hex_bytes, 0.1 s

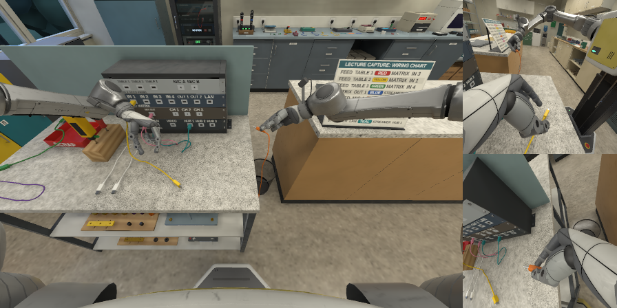R 122 384 482, -85 43 -31, 0 59 81, 2, tips 16 35 135, 18 58 135, 7 48 68, -11 47 60. L -295 401 378, 10 74 -66, -99 -1 -16, 20, tips 14 -25 134, 17 -76 135, 7 -47 80, -11 -43 71. Base. Head 0 48. Camera 1411, 0 75 67, 100 0 0

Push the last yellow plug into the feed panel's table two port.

800800800800800800FFF8008008008008008008008008008008008007A57F187E9077FF6C3CE8800800800800800800800800800800800800800800800800800
